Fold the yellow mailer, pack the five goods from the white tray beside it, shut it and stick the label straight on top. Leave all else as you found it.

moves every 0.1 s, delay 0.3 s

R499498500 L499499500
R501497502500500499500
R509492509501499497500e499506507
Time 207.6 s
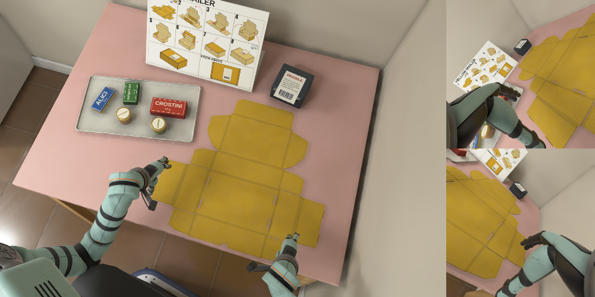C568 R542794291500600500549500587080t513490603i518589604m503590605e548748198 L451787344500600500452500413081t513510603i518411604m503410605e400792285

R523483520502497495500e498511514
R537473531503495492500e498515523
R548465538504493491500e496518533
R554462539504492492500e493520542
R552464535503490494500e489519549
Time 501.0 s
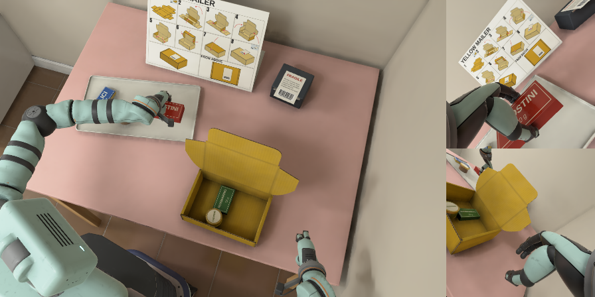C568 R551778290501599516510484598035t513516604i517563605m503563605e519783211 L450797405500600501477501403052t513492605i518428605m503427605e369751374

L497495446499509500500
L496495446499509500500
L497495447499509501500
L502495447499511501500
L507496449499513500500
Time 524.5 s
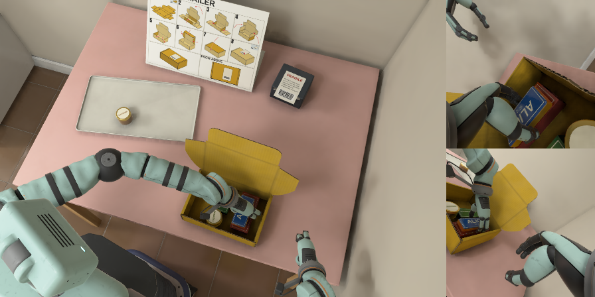C568 R551778290501599516510484598035t513516604i517563605m503563605e519783212 L515812325505599513406500535052t513494605i518428605m504430605e421752341

L498464500e500479504
L498469500
L499482499
L498495499
hold
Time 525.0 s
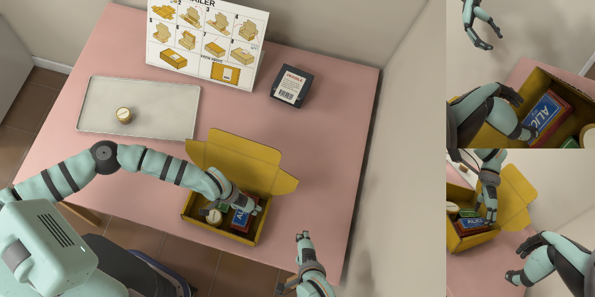C568 R551778290501599516510484598035t513516604i517563605m503563605e519783212 L515799325505599514406500535051t513493605i518429605m503430605e421744344

hold
L491489502499497499500t500505500i500494500m500494500
L481480505499493499500t500511500i500489500m500488500
L468484510498488499500t500513500i500488500m500487500
L457493513497484499500i500492500
L453497514497483499500
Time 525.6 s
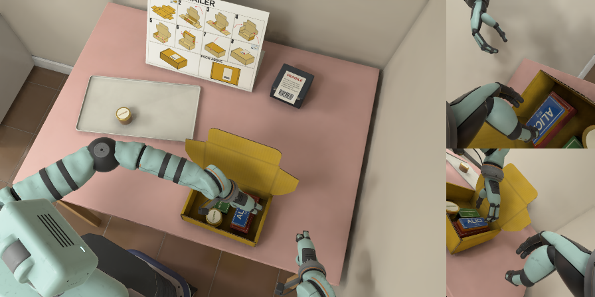C568 R551778290501599516510484598035t513516604i517563605m503563605e519783212 L514795325505599513406500533053t513493605i518428605m503428605e420740346

L452498514497482499500
L453498514496482500500
L453498514496482500500
L452499515497482499500
L452499515497482499500
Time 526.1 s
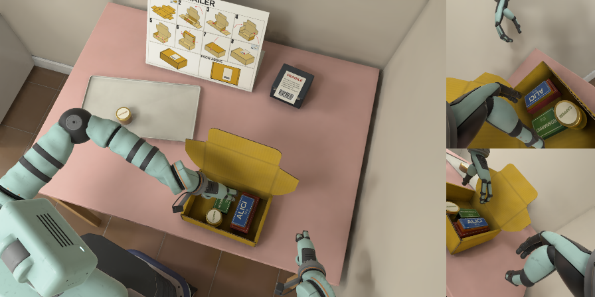C568 R551778290501599516510483598035t513516604i517563605m503563605e519783212 L493791332505599510400505505078t513506605i518415606m503416605e403729361

L453498514497482500500
L453498514497482500500
L453499517497482499500e464494508
L455499520497481499500
L457498526497482500500
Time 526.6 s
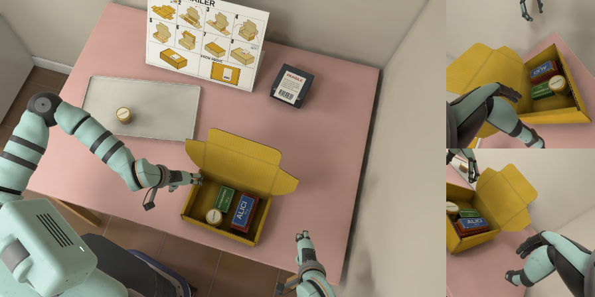C568 R551778290501599517510483598035t513516604i517563605m503563605e519783212 L468791340505600505404507472078t513506605i518415606m503416605e383726371

L460498533497482500500
L464499539497483499500
L468499542497484499500
L471499545498484500500
L473498546498484500500e471496494
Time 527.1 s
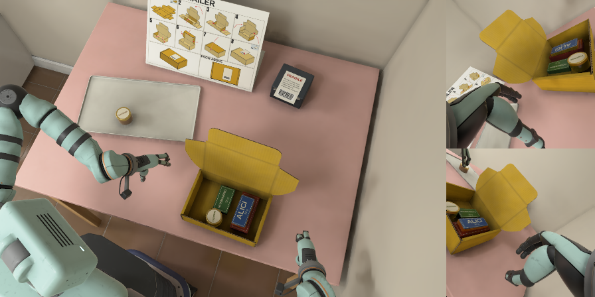C568 R551778290501599517510483598035t513516604i517563605m503563605e519783212 L445790353507600501420506441078t513506605i518415606m503416605e361724374

L473498546498484499500e474495493
L472498545498485499500
L472499545498485499500
L473498546498485499500
L473498546498485499500
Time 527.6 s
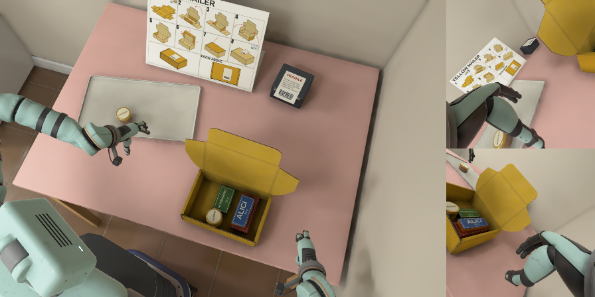C568 R551778290501599517510483598035t513516604i517563605m503563605e519783212 L429790378509600498441504419078t513506605i518415606m503416605e341723371

L474498544499485499500
L477498538499487499500
L481498530499489499500
L489498517
hold
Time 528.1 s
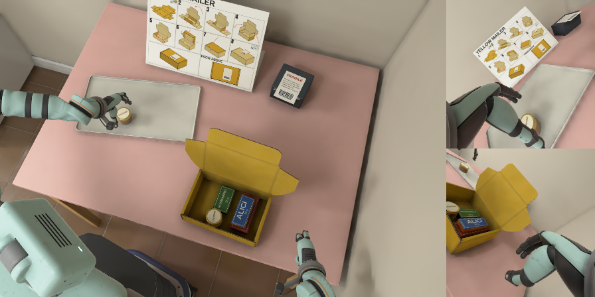C568 R551778290501599516510484598035t513516604i517563605m503563605e519783212 L415790403512599496466501406078t513506605i518415606m503416605e332723368

hold
L499499499
L499501499
L500512498
L502524497
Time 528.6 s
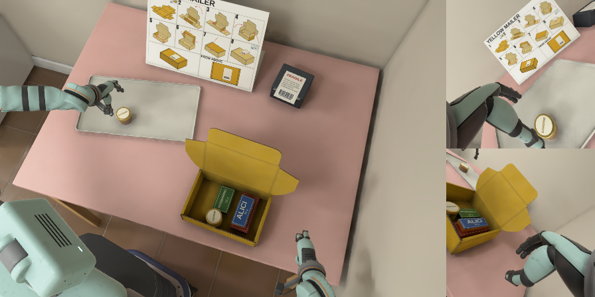C568 R551778290501599516510484598035t513516604i517563605m503563605e519783212 L410790411513599496476500403078t513506605i518415606m503416605e330723368

L502531498e509513506
L502532498
L501528498
L500524498
L499522498
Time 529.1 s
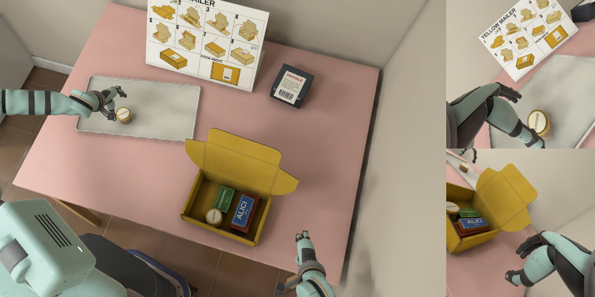C568 R551778290501599516510484598035t513516604i517563605m503563605e519783212 L411800411513599496475500403078t513506605i518415606m503416605e333727369

L499520499
L500512499
L499503500
hold
hold
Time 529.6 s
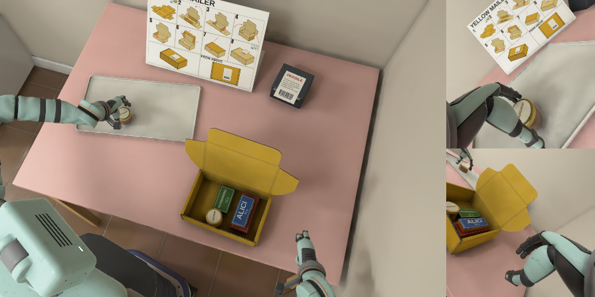C568 R551778290501599516510484598035t513516604i517563605m503563605e519783212 L411814410513599496475500403078t513506605i518415606m503416605e336736371

Lt500498500i500502500m500503500
Lt500492500i500507500m500508500
Lt500489500i500511500m500512500
Lt500490500i500510500m500512500
Lt499490500i500510500m500512500
Lt499490500i500510500m500505500
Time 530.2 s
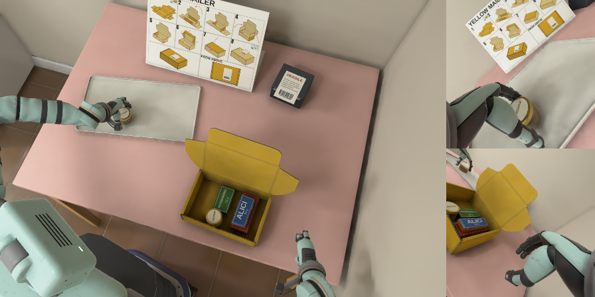C568 R551778290501599516510484598035t513516604i517563605m503563605e519783212 L411815410513599497475500403072t513503605i518419606m503419605e336736371

Lt500490500i500510500m500497500
Lt500500499i500500499m500502500
Lt501492499i500504499m500506499
Lt501483497i500510498m500509498
Lt502480497i500512498m500508498
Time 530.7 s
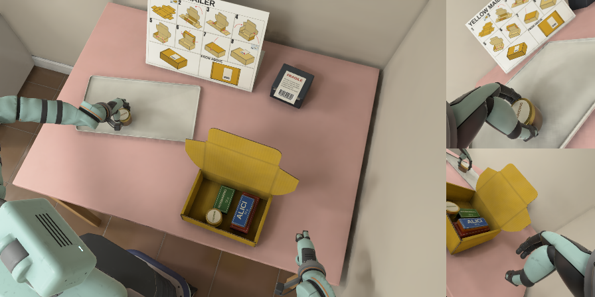C568 R551778290501599516510484598035t513516604i517563605m503563605e519783212 L411815410513599497475500403045t512490605i518433606m503431606e336736371

Lt501478495i499515497m501510498
Lt501478496
Lm501511498
hold
L499496499
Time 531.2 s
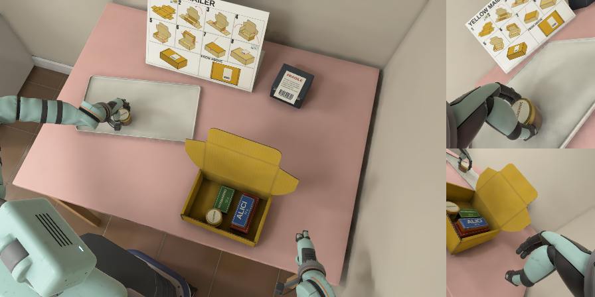C568 R551778290501599516510484598035t513516604i517563605m503563605e519783212 L411815410513599497475500403042t513489604i518434605m503433605e336736371

L499484499
L500471499
L501463497e496478497
L502461493
L510468480
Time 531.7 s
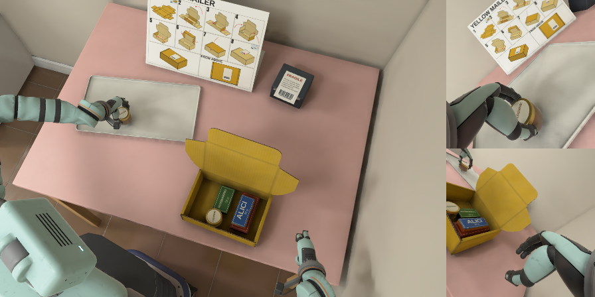C568 R551778291501599516510484598035t513516604i517563605m503563605e519783212 L411811410513599497476500403042t513489604i518435605m503434605e335735371

L518477467
L523486458499501500500
L525492454499502500500
L526495453500502500500
L526495453e532495507
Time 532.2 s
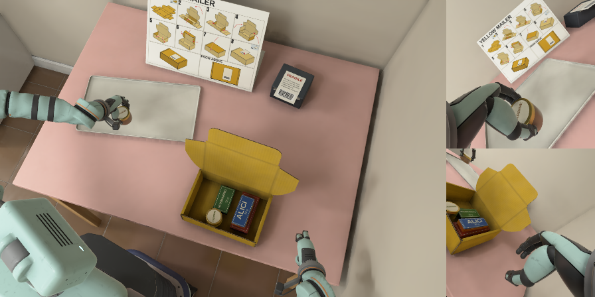C568 R550778290501599516510484598035t513516604i517563605m503563605e519783212 L417795400514599497475500403042t513489604i518435605m503434605e335726370

L525494454500501500500e535493506
L524494454499502500500e538495504
L525495453499502500500
L525494454500502500500
L527494456
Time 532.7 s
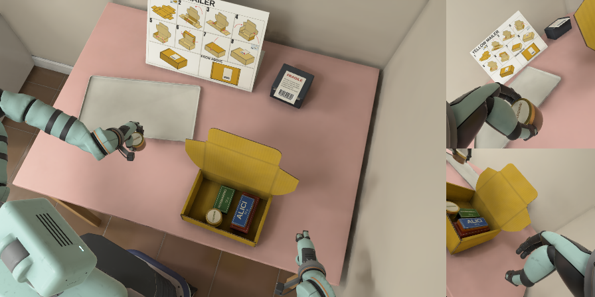C568 R551778290501599516510484598035t513516604i517563605m503563605e519783212 L431793375513599497473500404042t513489605i518435605m503434605e349723373

L530495458500502500500
L535497463
L540498469499502500500
L544499476
L547500482500502499500
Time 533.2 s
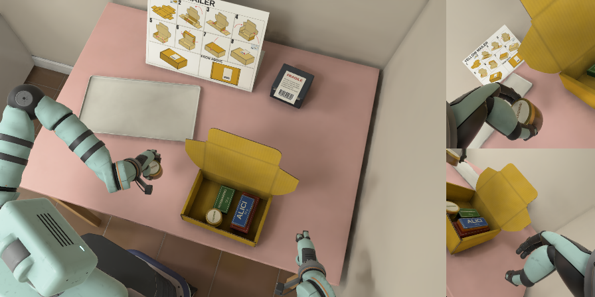C568 R551778290501599516510484598035t513516604i517563605m503563605e519783212 L447791351513599496470500405042t513489605i518435605m503434605e375720371

L548501485500502499500
L547501486500502499500
L541500488500502499500
L533500491
L517499495500501498500
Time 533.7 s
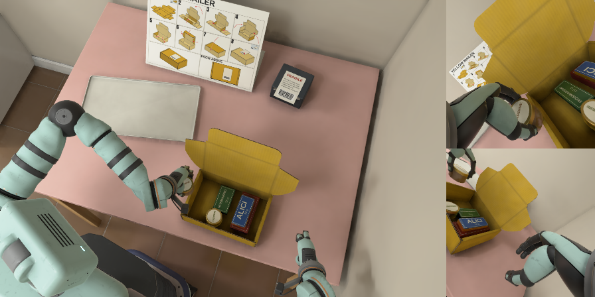C568 R551778290501599516510484598035t513516604i517563605m503563605e520783212 L473792339512599495467500406042t513489605i518435605m503434605e401723361

L504498499
hold
hold
hold
hold
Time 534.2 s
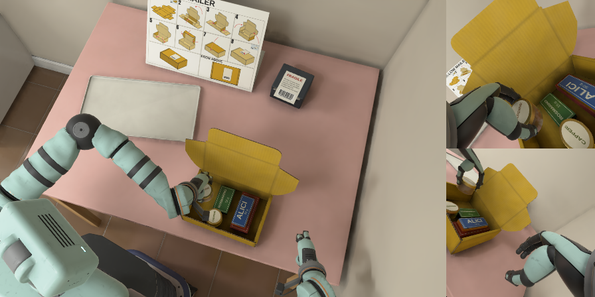C568 R551778290501599516510484598035t513516604i517563605m503563605e520783212 L485793336513599495465500406042t513489605i518435605m503434605e411726354

L499510500
L499522500
L499527499
L499527499
L498527499
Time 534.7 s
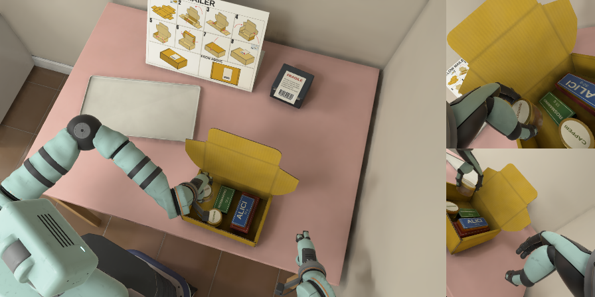C568 R551778290501599516510484598035t513516604i517563605m503563605e519783212 L485796336513599495465500406042t513489605i518435605m503434605e411728354

L498525499
L498520500
L498515500
L499507500
hold
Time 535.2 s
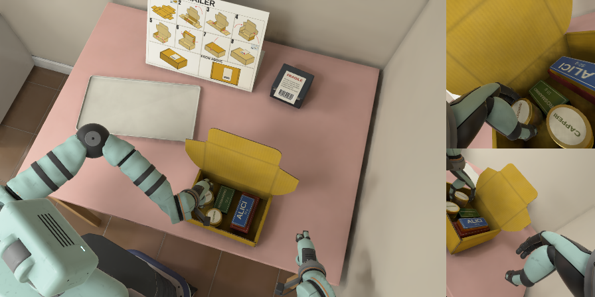C568 R551778290501599516510484598035t513516604i517563605m503563605e520783212 L485812336513599495465500406042t513489605i518435605m503434605e413739353

hold
L498498499t500483497i500510499m500508498
Lt500494500i500503500m500503500
Lt500501500i500499500m500499500
Lt500501500i500499500m500499500
Lt500501500i500498500m500498500
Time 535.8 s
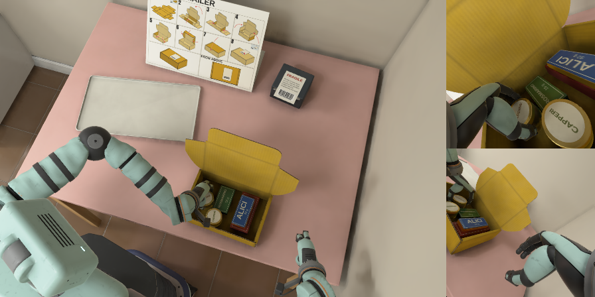C568 R551778290501599516510484598035t513516604i517563605m503563605e519783212 L485815336513599495465500406042t513489604i518435605m503434605e413742353

Lt500502500i500498500m500498500
Lt500504500i500496500m500496500
hold
Lt500501500
hold
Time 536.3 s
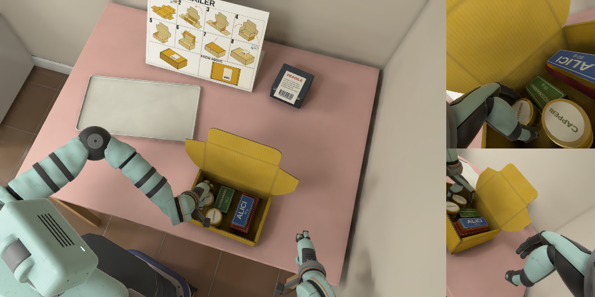C568 R551778290501599516510484598035t513516604i517563605m503563605e519783212 L485815336513599495465500406048t513492605i518432605m503431606e413742353

Lt500499500i500499500
Lt500499500
Lt500499500
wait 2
L499487500
L499476500
L499471500
L498470499
L497468499501501501500
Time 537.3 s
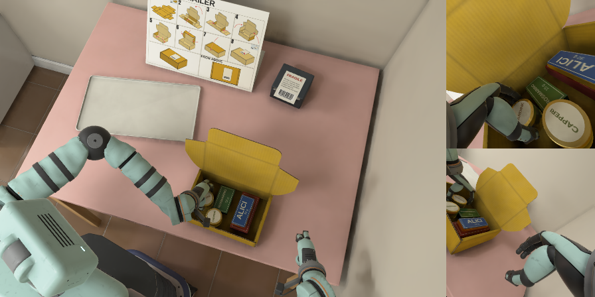C568 R551778290501599516510484598035t513516604i517563605m503563605e519783212 L485813336513599495465500406053t513494605i518428605m503428606e413741353

L496465499503503502500
L493464499506505504500
L490465498508507505500
L490470498508507505500
L491476498507506504500
